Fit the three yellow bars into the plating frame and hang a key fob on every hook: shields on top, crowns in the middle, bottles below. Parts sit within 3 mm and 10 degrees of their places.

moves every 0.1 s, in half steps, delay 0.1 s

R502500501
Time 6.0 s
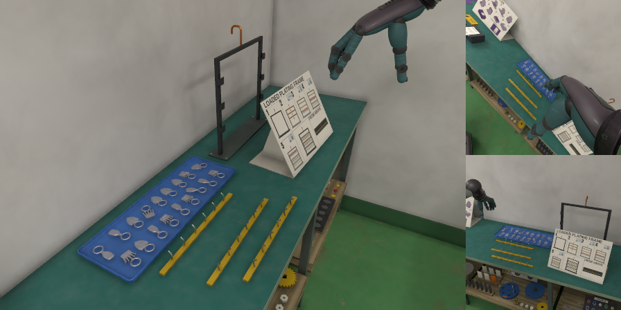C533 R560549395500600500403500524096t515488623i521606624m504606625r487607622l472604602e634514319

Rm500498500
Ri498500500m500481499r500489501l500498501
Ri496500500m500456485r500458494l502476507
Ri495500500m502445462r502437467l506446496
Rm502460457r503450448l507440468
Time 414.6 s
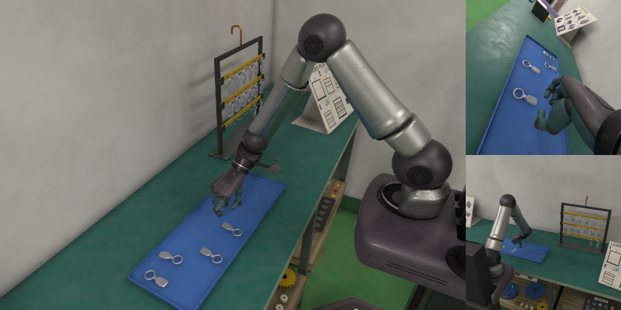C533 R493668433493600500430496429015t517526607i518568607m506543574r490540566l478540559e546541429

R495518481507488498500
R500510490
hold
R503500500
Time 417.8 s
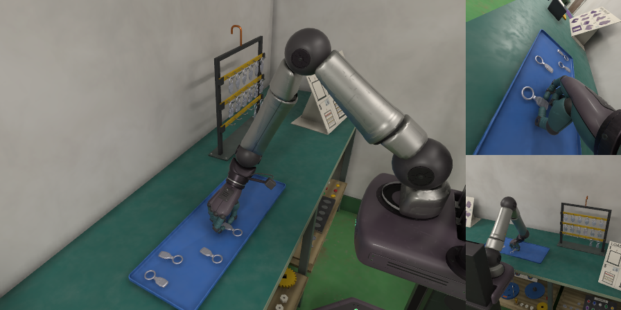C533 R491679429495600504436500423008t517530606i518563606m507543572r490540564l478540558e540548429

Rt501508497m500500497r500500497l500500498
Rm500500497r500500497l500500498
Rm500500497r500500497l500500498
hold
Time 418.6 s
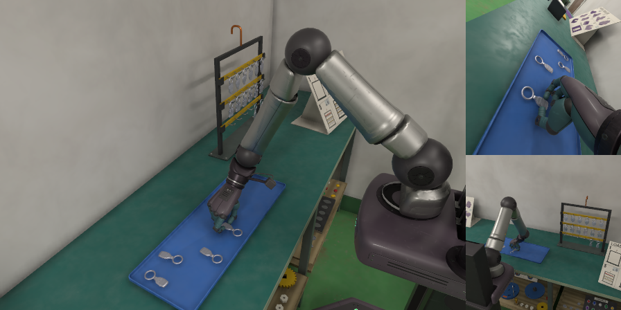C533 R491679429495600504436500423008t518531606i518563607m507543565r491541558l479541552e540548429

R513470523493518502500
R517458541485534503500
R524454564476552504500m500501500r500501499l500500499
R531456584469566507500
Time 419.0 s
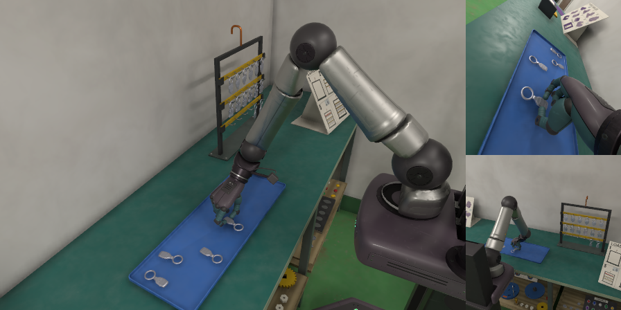C533 R493674433494600500428495431008t518531606i519563608m507544563r490542557l478542552e543545431

R537460599465574509500
R541464610464576510500
R545468618465576513500
R548472628463576515500
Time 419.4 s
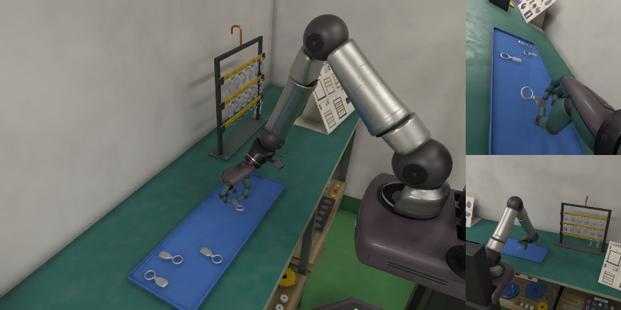C533 R498668449486598485407482468008t518531606i519563608m507545563r490542556l478542551e551543439

R550474635462576516500
R552476642462576519500
R551478646464574520500
R553482650463574522500
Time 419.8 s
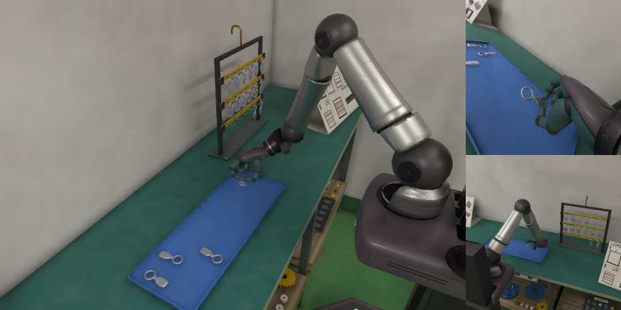C533 R505663470468591474405471514008t518531606i519563608m507545563r490542556l478542551e560544450

R552484652465572526500
R554486653466570527500
R552486652467568530500
R549486652467568533500
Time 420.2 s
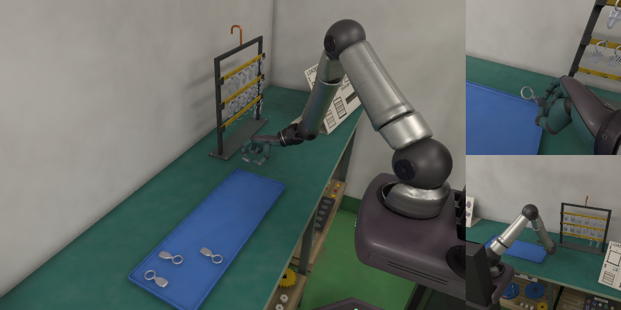C533 R513661495445580474424466556008t518531606i519563608m507545563r490542556l478542551e569549461

R548488651467568535500
R546490650471568538500
R543492647471568541500
R538492643473568542500
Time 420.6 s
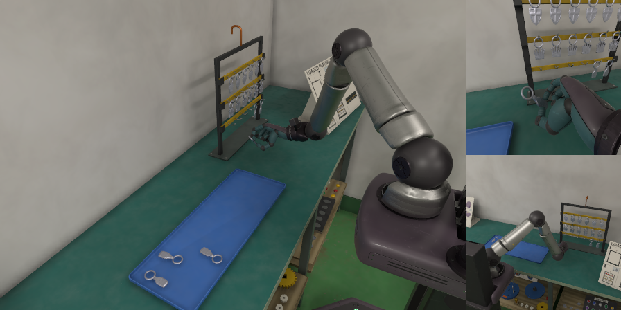C533 R519658521423563486458468585008t518531606i519563608m507545563r490542556l478542551e578556469

R533494637473570545500
R529494632474570546500
R523496624476568547500
R516496616478566548500
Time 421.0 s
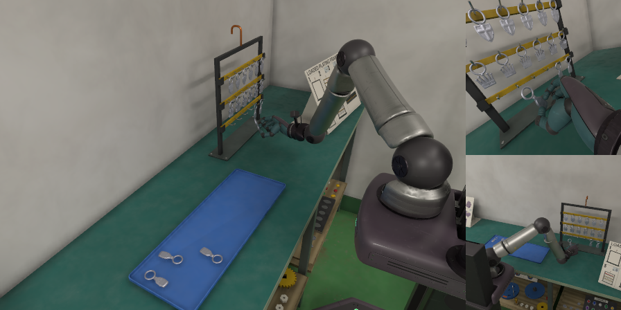C533 R524656545409541511501477597008t518531606i519563608m507545563r490542556l478542551e584565476

R507498602482564547500
R501498584483558542500
R491500564487546533500
R483498545490532523500
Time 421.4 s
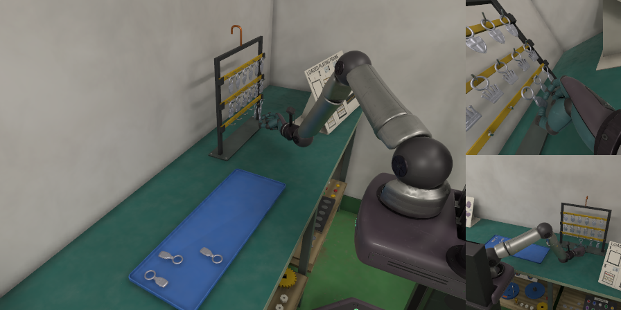C533 R526655563410520539538493592008t518531606i519563608m507545563r490542556l478542551e585573479

R482498527495518514500
R486498512497510508500
R493498502i501491495r500501500
hold
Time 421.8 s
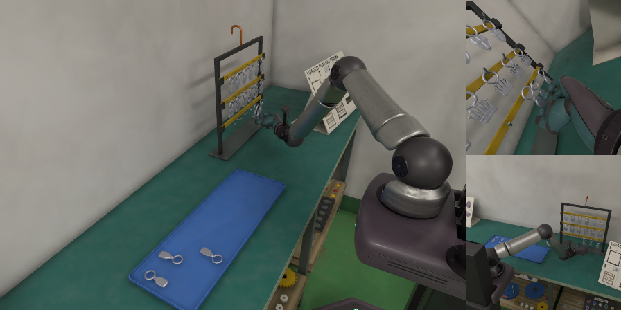C533 R524655569413514548549500587008t518531606i519563608m507545563r490543556l478542551e583577480

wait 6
R500496497
hold
hold
R486496502504498498500
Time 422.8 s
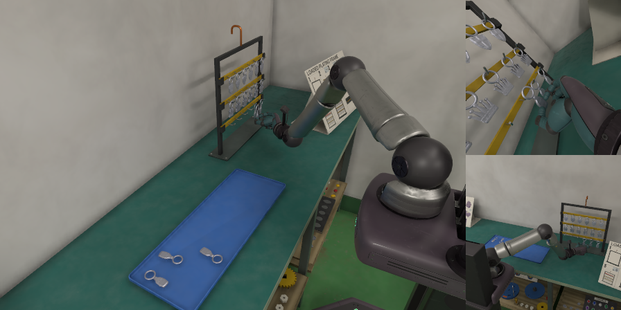C533 R524655569414514549549500587008t518531606i518563608m507545563r490543556l478542551e582577480

R474496508506496495500
R467502513
R470508512
R476516512501500498500
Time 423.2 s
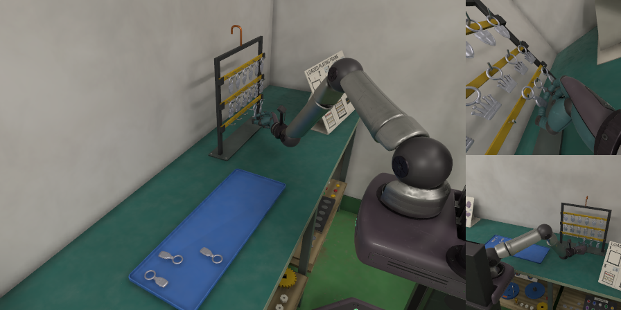C533 R520655570413514547548498588008t518531606i518563608m507545563r490543556l478542551e580579480

R481520508
R489522504
R496520502
R498514499
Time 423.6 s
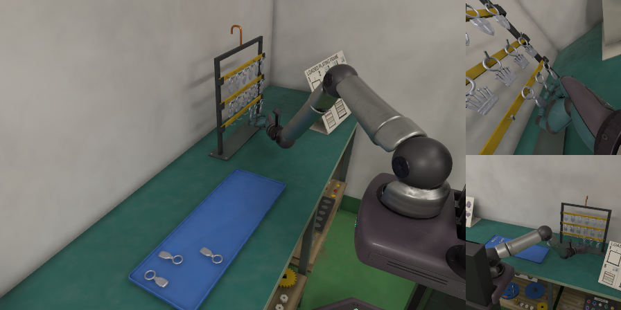C533 R517658572413515547547497588008t518531606i518563608m507545563r490543556l478542551e578584480

hold
R500500497
hold
hold
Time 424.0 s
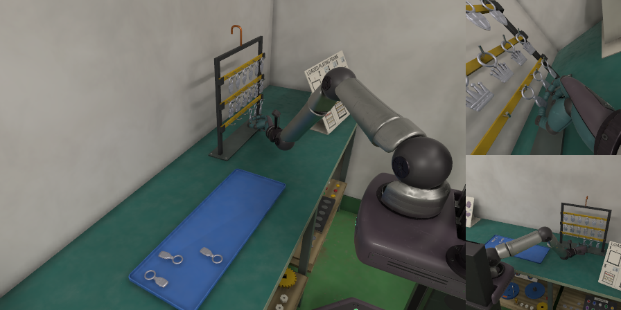C533 R516660572413515548548497588008t518531606i518563608m507545563r490543556l478542551e578586481

hold
hold
hold
Rt500505498i501493496
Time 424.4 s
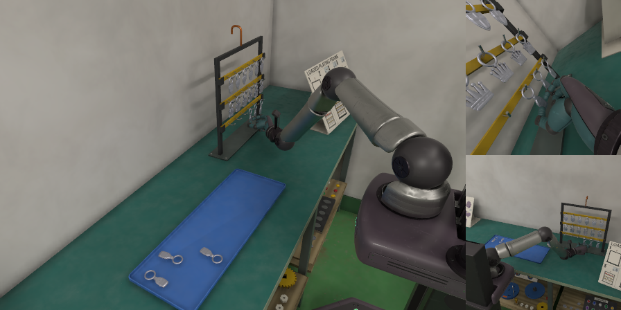C533 R516660572413515548548497588008t518531606i518563608m507545563r490543556l478542551e578586481

Rt500502500i500497499
Rt500499500i500501500
Rt500497500i500504500
Rt500497500
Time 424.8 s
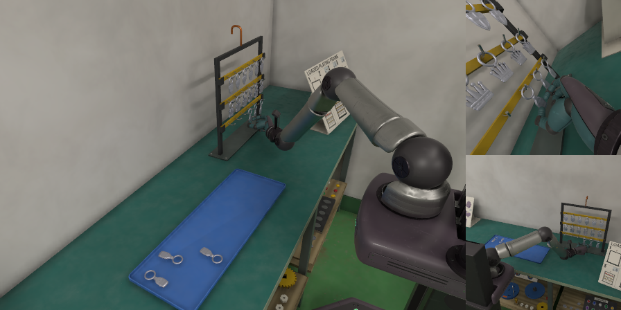C533 R516660572413515548548497588009t518530607i518562607m507545563r490543556l478542551e578586481

Rt500498500m500499502r500499501l500499501
Rm500499505r500500503
Rm500498507r500499504l501498505
Rt499500500m500499507r500499503l501499504
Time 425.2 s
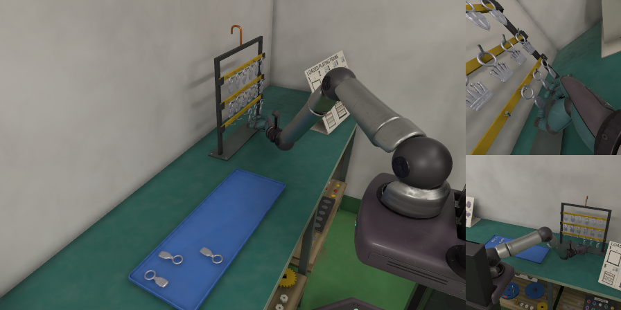C533 R516660572413515548548497588013t518527607i518566607m507544565r490543557l478541552e578586481

Rm500500506r500498506
Rl501499503
Rr500499504
Rl500499502
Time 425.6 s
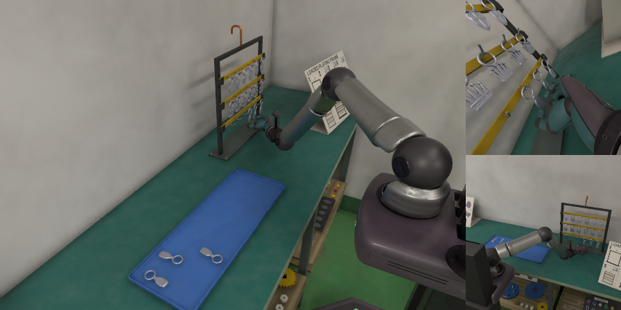C533 R516660572413515548548497588013t517527607i518566607m507543573r490541564l479539556e578586481

R505498496r500500501l500500502
R512496491r500500501
R520496480502496497500t500498500i499502500
R526496467503486492500
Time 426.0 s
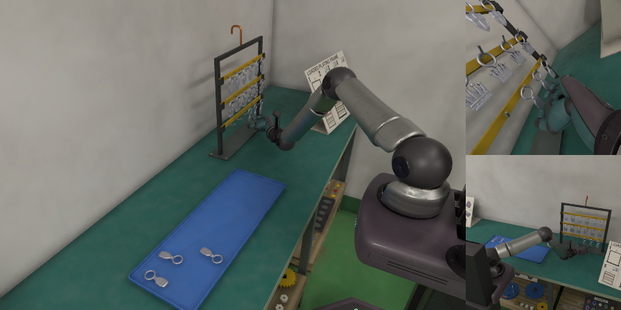C533 R517660571413515547548497588013t517527607i518566607m507544574r490540566l479539559e578585481

R524494446508472483500t500499500
R517494422512456474500
R506494398517444468500
R495494380521436463500
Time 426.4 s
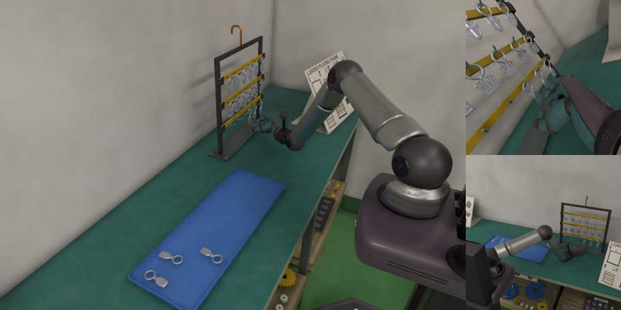C533 R520660562408522534532488594015t517526607i517568607m507544574r490540566l479539559e581580480

R485494367522432462500
R476494358523430460500
R468494351525430461500
R465494349525432464500
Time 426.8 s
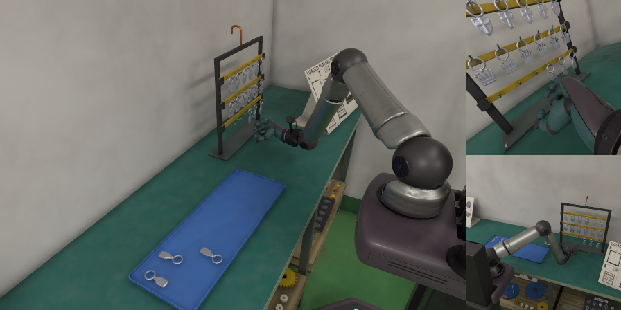C533 R518660540408540503492474596015t517526607i517568607m507544574r490540566l479539559e582571478

R462496347526434467500
R461496348526436470500
R458496349526438470500
R455496346526440472500
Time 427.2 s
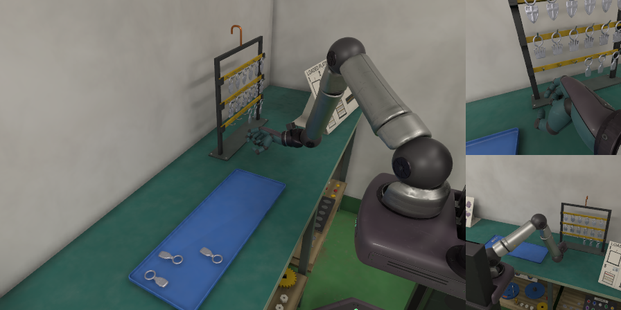C533 R512660514421558479454466582015t517526607i517568607m507544574r490540566l479539559e576563472

R452496346528440474500
R452498346528440476500
R452498346530442478500
R452498346530442478500
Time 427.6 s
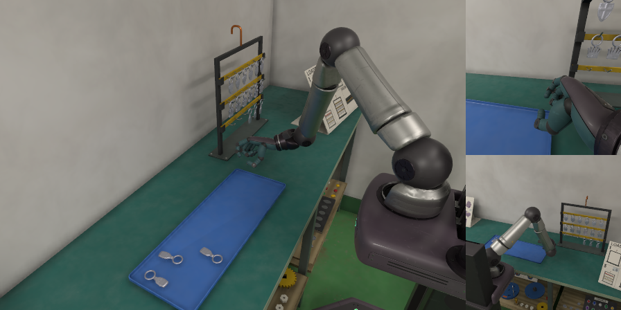C533 R505661489440573467425464556015t517526607i517568607m507544574r490540566l479539559e568555464

R450498345530442480500
R449500347532442482500
R449502347533440483500
R448504346535440484500
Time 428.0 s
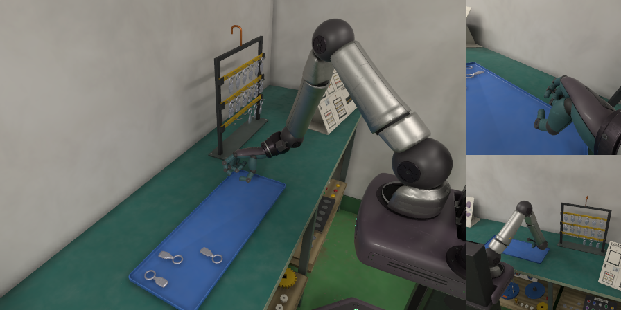C533 R498661464460585464408467523015t517526607i517568607m507544574r490540566l479539559e560547453

R446504347537438485500
R446506347537436488500
R448508348539432489500
R448510351540430491500
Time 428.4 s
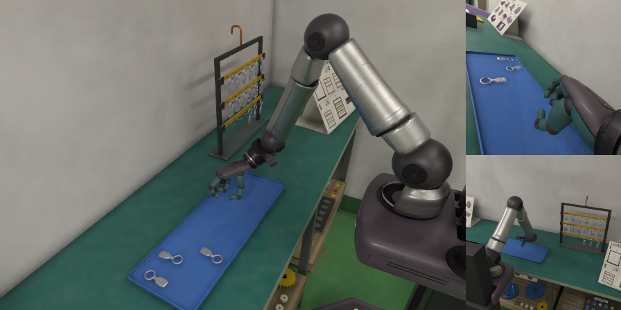C533 R489663439479594472405474483015t517526607i517568607m507544574r490540566l479539559e552542439

R451514358542428492500
R453516368543430493500
R458520384539434495500
R466522403535440497500
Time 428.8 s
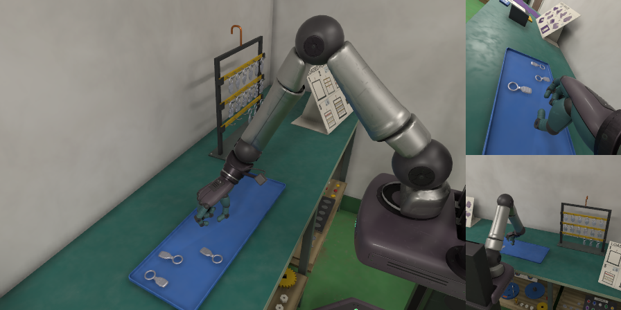C533 R481666417492599490420488442015t517526607i517568607m507544574r490540566l479539559e544541425

R477526429527454498500
R486526453518468499500
R492522474510482500500
R497514488
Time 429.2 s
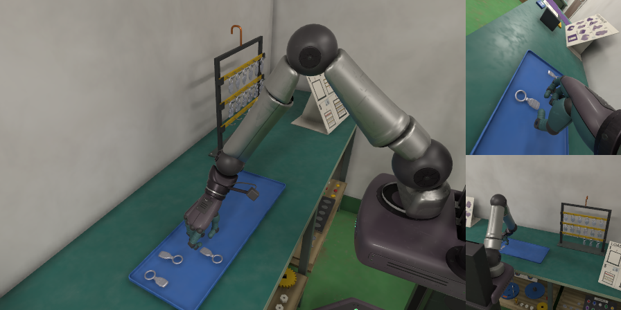C533 R477670406494600503437499422015t517526607i517568607m507544574r490540566l479539559e538543414

hold
R501500498500500500500
hold
hold
hold
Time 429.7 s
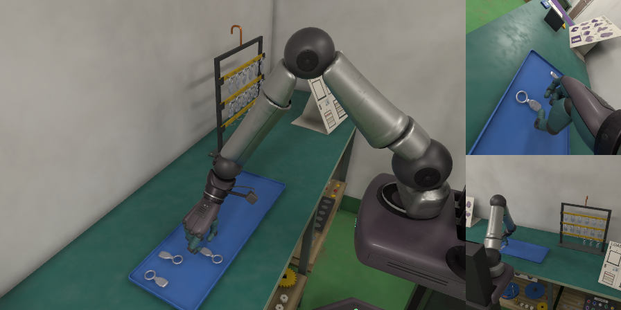C533 R477671405494600504439500421015t517526607i517568607m507544574r490540566l479539559e537544413

hold
hold
hold
R505500504
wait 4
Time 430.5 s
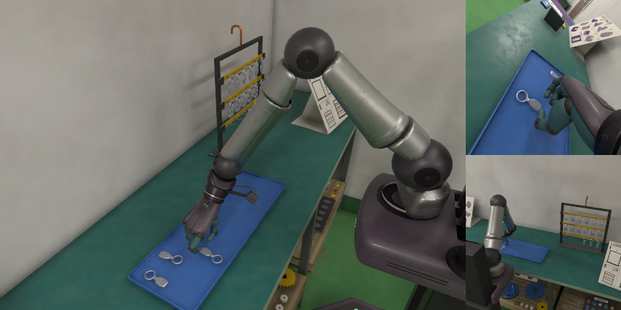C533 R477672405494600504439500421015t517526607i517568607m507544574r490540566l479539559e537544414

R503512500
R504526501
R503534502
R502534501
R502528501
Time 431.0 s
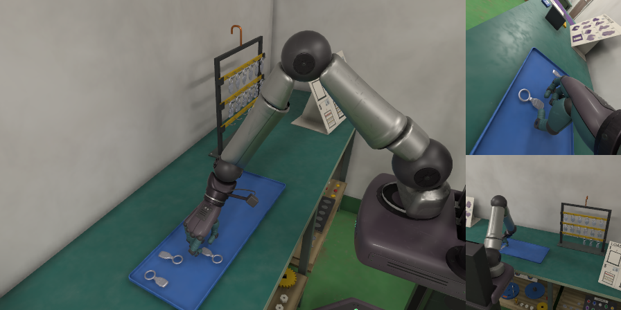C533 R477675405494600504439500421015t517526607i517568607m507544574r490540566l479539559e535546415

R503520500
hold
R503504500
Ri500500501
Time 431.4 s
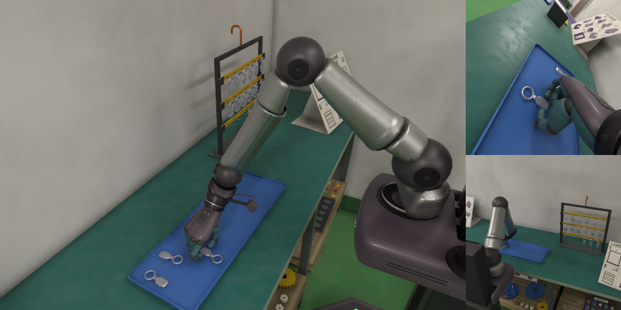C533 R477679405494600504439500421015t517526606i517568607m507544574r490540566l479539559e534549416

Rt500505500i500496501
R504504501
R503504502i500496501
Ri500496501
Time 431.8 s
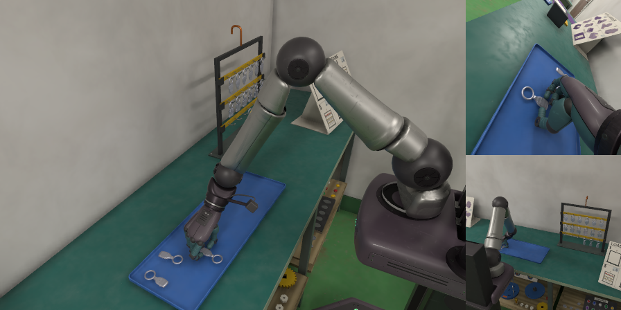C533 R477679405494600504439500421010t517530606i518565607m507544574r490540566l479539559e533549416

Rt500498500i500499500
Rt501502498i501496498m500500498r500500498l500501499
Rt501506497i501494497m500500497r500500497l501500497
Rt501507497i501493497m500500497l501500497
Rt501508497i501492498m500500497r500500497l501501497
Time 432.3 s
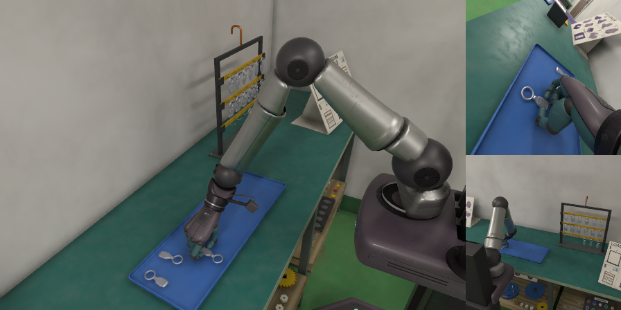C533 R477679405494600504439500421008t517530605i518563606m507544571r490540564l479539557e533549416

Rt501508498m500500497r500500497l501500498
Rm500500497r500500497l500500498
Rm500500497r500500497l500500498
hold
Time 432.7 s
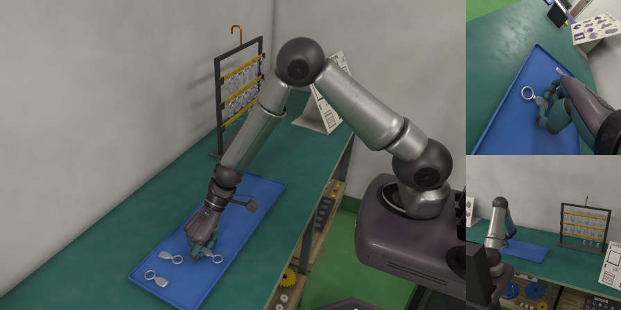C533 R477679405494600504439500421008t517531606i518563607m507544568r490540561l479539555e533549416

Rt501508497m500500497r500501497l500501498
hold
hold
R507492508498504499500m500501498r499501499l500501499
R511478516496510499500
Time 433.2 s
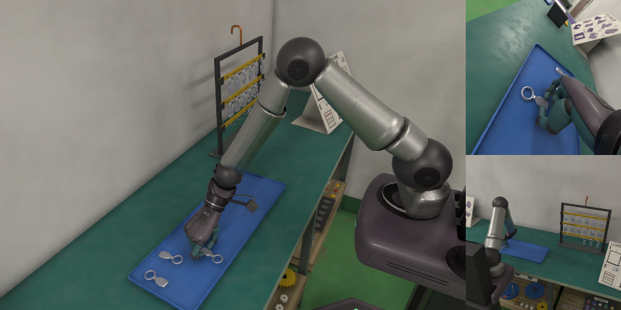C533 R477679405494600504439500421008t517531606i518563607m507544564r491541557l479540552e533549416

R517464533488524499500
R525454552480540500500t501509496i502490496r500501499l500501499
R534452577473556499500
R544456597467568500500
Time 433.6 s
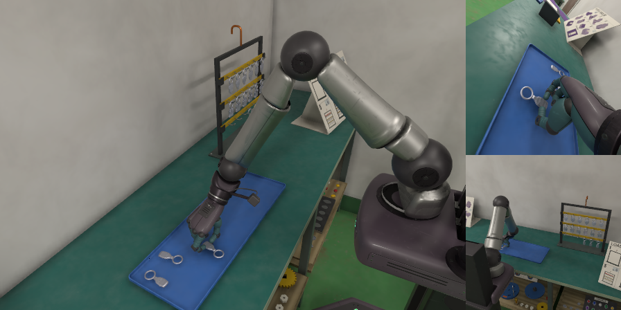C533 R479674409495600499430496428008t517531606i518563607m507545563r490542556l478542551e537546418

R549460614463572502500
R554464623462574503500
R555468631461574505500
R557472638461574505500
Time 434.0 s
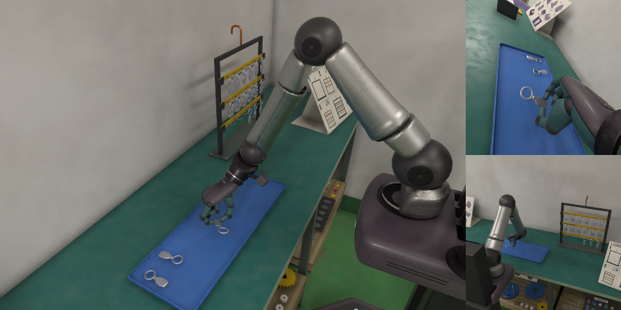C533 R486668426491598482409485462008t518531607i518562608m507545563r490542556l478542551e545542429

R560474645461574508500
R560476648463572512500
R559478649465570513500
R559482649466568514500
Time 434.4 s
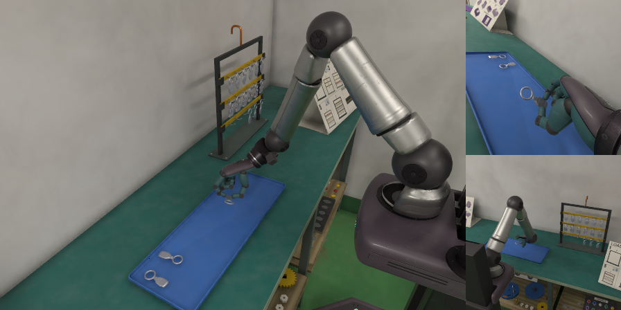C533 R494663448477592468403478507008t518531607i518562608m507545563r490542556l478542551e554542441

R556484650467566517500
R556486650470564520500
R554486648470564522500
R554488648472562524500
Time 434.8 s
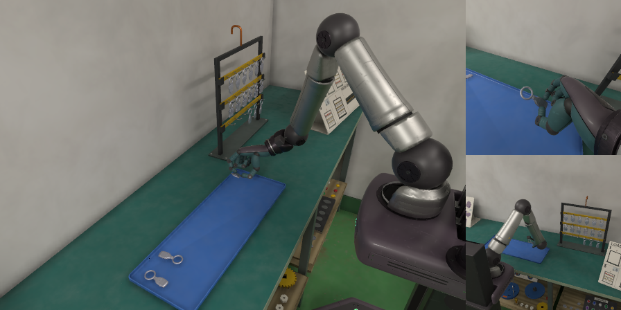C533 R503660473455582464415475547008t518531607i518562608m507545563r490542556l478542551e562545452

R552490649472564526500
R548492646474564530500
R547492645474566533500
R544492646476566534500
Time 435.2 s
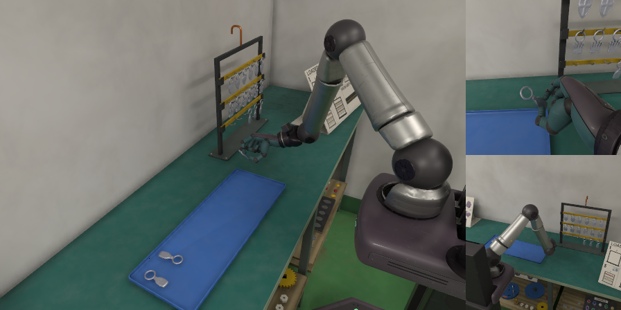C533 R510658497433568471442475577008t518531607i518562608m507545563r490542556l478542551e570550462

R541494643478568538500
R536496639479570540500
R531498633480570542500
R526498626481570544500
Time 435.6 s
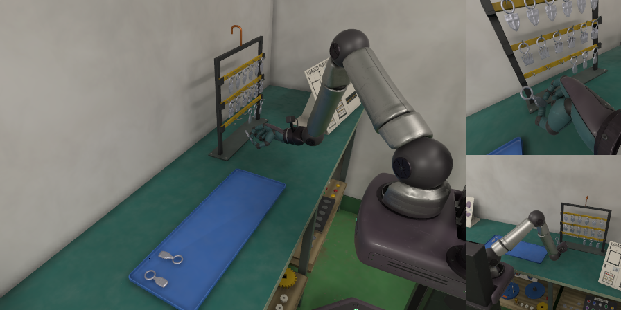C533 R515656519415552489474478594008t518531607i518562608m507545563r490542556l478542551e577558470

R518500617484570543500
R511500607485568542500
R501500590488562539500
R493500571489554534500
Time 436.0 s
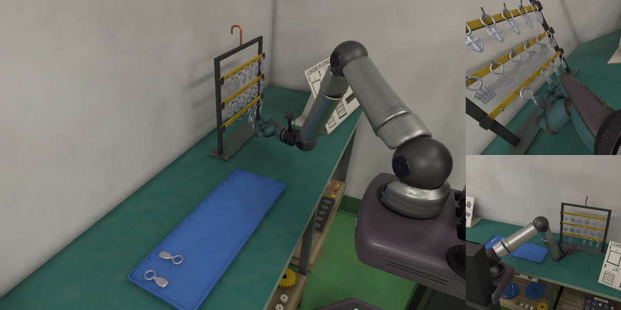C533 R519655544407528524522488597008t518531607i518562608m507545563r490542556l478542551e579567475

R486500550493540525500
R481500534495526516500
R484498518498514509500
hold
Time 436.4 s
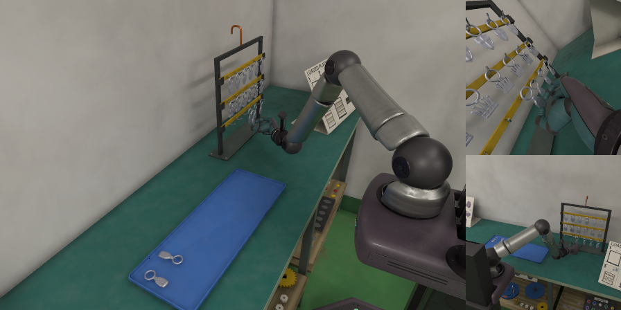C533 R518655555412515546546499589008t518531607i518562608m507545563r490542556l478542551e577573477

hold
hold
R500498497
hold
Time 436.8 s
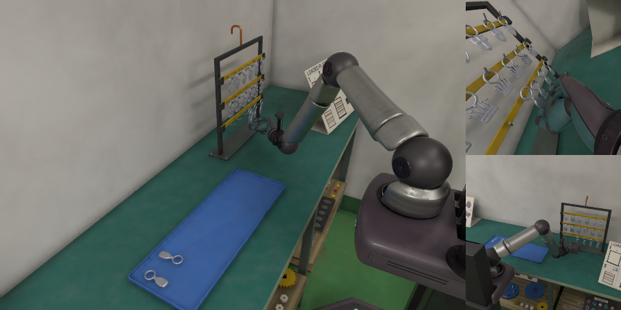C533 R517655557414513548549500587008t518531607i518562608m507545563r490542556l478542551e576574477

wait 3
R500498497
hold
hold
R488498503498496499500
R478500508495492496500
R472504514495490496500
R473510512
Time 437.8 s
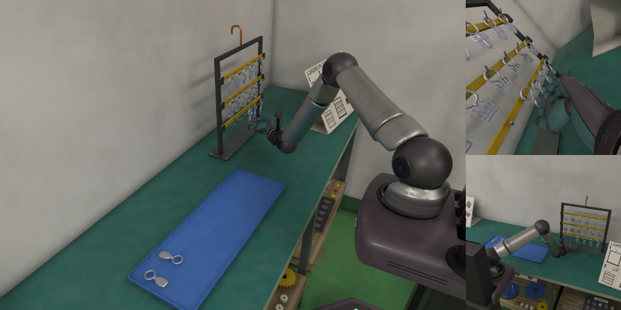C533 R515655557413515547547500588008t518531607i518562608m507545563r490542556l478542551e575574477

R477516510
R481522508
R488524506
R495520504
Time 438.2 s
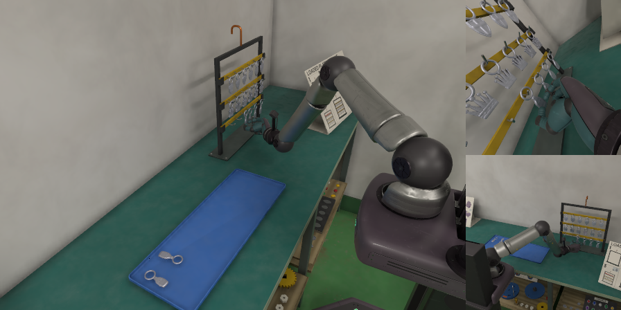C533 R511658559412516544545501590008t518531607i518562608m507545563r490542556l478542551e574577477

R498514499
hold
hold
hold
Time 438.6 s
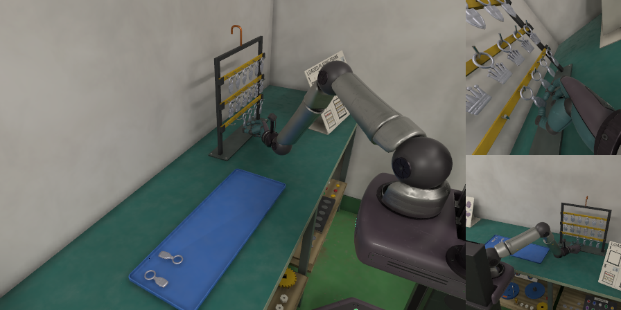C533 R510661560412516544545501589008t518531607i518562608m507545563r490542556l478542551e573580478

hold
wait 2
R501494498
R503488500
R502488501
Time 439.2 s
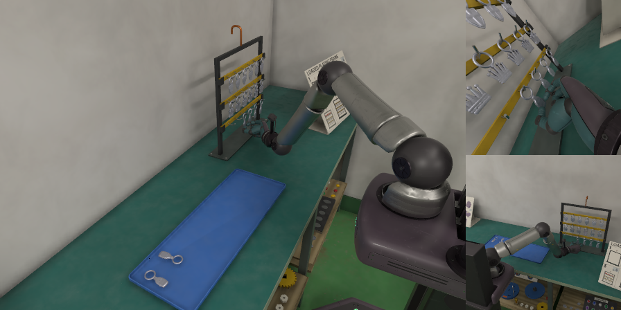C533 R510661560412516544545501589008t518531607i518562608m507545563r490542556l478542551e573580478

R500490503502502501500
R500500503
R500506500
R501508498
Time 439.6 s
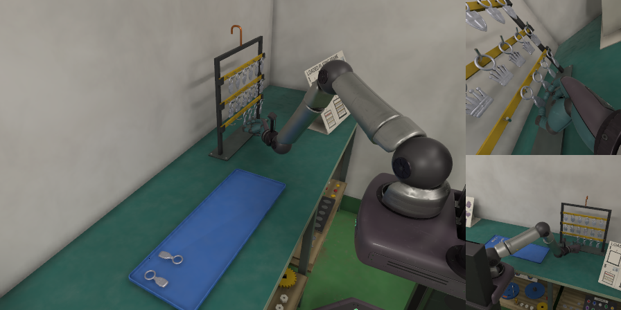C533 R510660560412516544545501589008t518531607i518562608m507545563r490542556l478542551e573579478

hold
hold
hold
hold
Rt500507497i501493496
